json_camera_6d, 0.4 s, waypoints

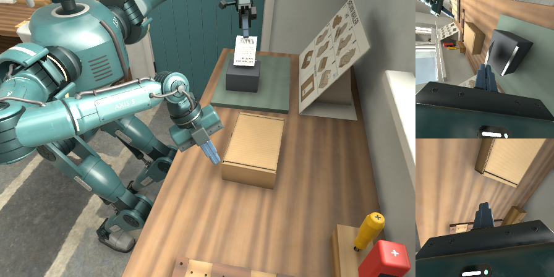R 16 46 727, 44 72 53, 86 -51 -2, 0. L 142 -383 1123, 1 96 -29, 13 28 95, 0. Base. Camera 1430, -4 -73 -69
{"right": {"position": [0.016, 0.046, 0.727], "rotation": [-0.260, -0.463, 0.847, 0.858, -0.513, -0.017], "gripper": 0.000}, "left": {"position": [0.142, -0.383, 1.123], "rotation": [-0.991, 0.049, 0.122, 0.131, 0.283, 0.950], "gripper": 0.000}, "base": [0.000, 0.000, 0.000]}

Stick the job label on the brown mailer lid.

{"right": {"position": [0.016, 0.046, 0.727], "rotation": [-0.260, -0.463, 0.848, 0.858, -0.513, -0.017], "gripper": 0.000}, "left": {"position": [0.145, -0.377, 1.115], "rotation": [-0.991, 0.067, 0.114, 0.129, 0.294, 0.947], "gripper": 0.000}, "base": [0.000, 0.000, 0.000]}
